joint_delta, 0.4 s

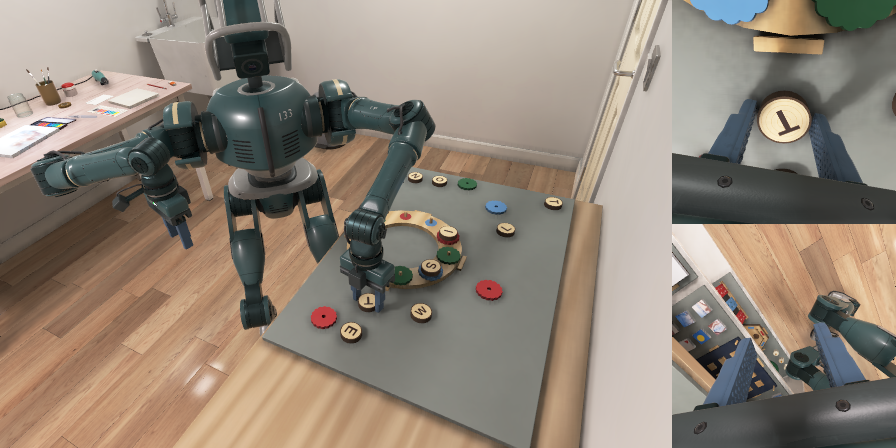R joints 99 58 -78 119 -76 105 -60, 373 -233 156, 0 0 -100, -84 -54 0, 54. L joints 106 22 -122 72 -67 71 -9, 563 156 29, 1 0 -100, 78 63 1, 50. Torso joints 257. Base. Camera 1196 -4 760, -78 13 -62, 21 97 -7

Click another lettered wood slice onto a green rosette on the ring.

L505501502501502506499487 B500500500
